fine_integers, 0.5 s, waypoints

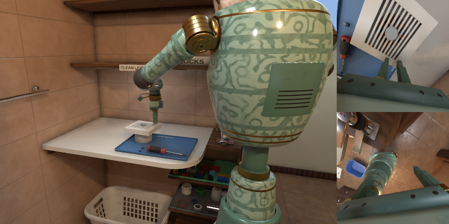R 239 -170 201, 0 0 -100, 21 -98 0, 110. L 504 328 118, 1 0 -100, 96 -27 1, 22. Base. Camera -779 511 514, 95 -19 -26, -20 -98 0
23905,-16974,20125,-31215,-3237,55,11000,50439,32809,11772,24900,18974,123,2230,0,0,0

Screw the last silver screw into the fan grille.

23848,-16928,20144,-31224,-3236,46,11000,41165,38849,12493,12099,28884,-13,2230,-8,1,3
